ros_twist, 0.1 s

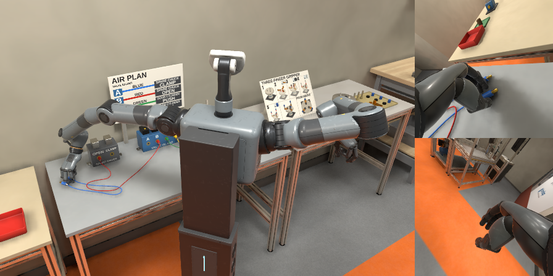R 325 -468 253, 5 -1 -100, -36 -93 -1, 30, tips 17 23 123, 26 70 124, 6 70 124, -13 40 66. L 64 798 16, 3 5 -100, 100 1 3, 21, tips 17 -28 124, 25 -65 124, 6 -65 124, -13 -40 66. Base. Camera -995 -293 1075, 81 27 -52, 32 -95 0

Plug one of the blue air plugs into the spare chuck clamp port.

right_twist: {linear: {x: 0.000, y: 0.000, z: 0.000}, angular: {x: 0.00, y: 0.00, z: 0.00}}
right_gripper: {position: 0.030}
right_thumb: {thumb_x: 0.000, thumb_y: 0.000, thumb_z: 0.000}
right_index: {index_x: 0.000, index_y: 0.000, index_z: 0.000}
right_middle: {middle_x: 0.000, middle_y: 0.000, middle_z: 0.000}
right_ring: {ring_x: 0.000, ring_y: 0.000, ring_z: 0.000}
left_twist: {linear: {x: 0.000, y: 0.000, z: 0.000}, angular: {x: 0.00, y: 0.00, z: 0.00}}
left_gripper: {position: 0.014}
left_thumb: {thumb_x: 0.000, thumb_y: -0.012, thumb_z: 0.000}
left_index: {index_x: 0.000, index_y: 0.010, index_z: 0.000}
left_middle: {middle_x: 0.000, middle_y: 0.011, middle_z: 0.001}
left_ring: {ring_x: 0.000, ring_y: 0.000, ring_z: 0.000}
cmd_vel: {linear: {x: 0.000, y: 0.000}, angular: {z: 0.00}}
